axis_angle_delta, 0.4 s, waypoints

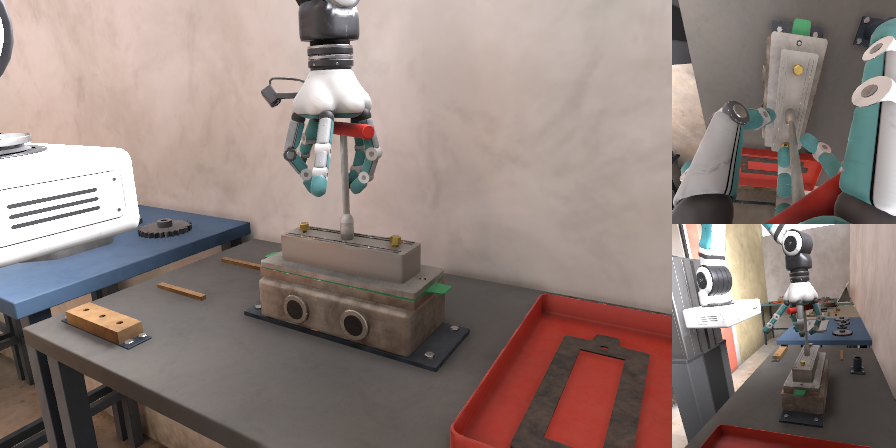R 452 -134 221, -1 0 -100, 69 -73 0, 45, tips 0 -30 147, 114 -38 128, 17 24 147, -18 25 147, -113 -37 129. Camera -114 -528 350, 79 55 -27, 56 -83 -4

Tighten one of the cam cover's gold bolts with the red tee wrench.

position: 0.7 0.4 0.0; rotation: -0.01 -0.01 -1.00 31.4; gripper: 4.4; thumb: 0.0 0.0 0.0; index: 0.0 0.2 0.0; middle: 0.0 0.0 0.0; ring: -0.1 -0.4 -0.1; little: -0.1 0.0 -0.1
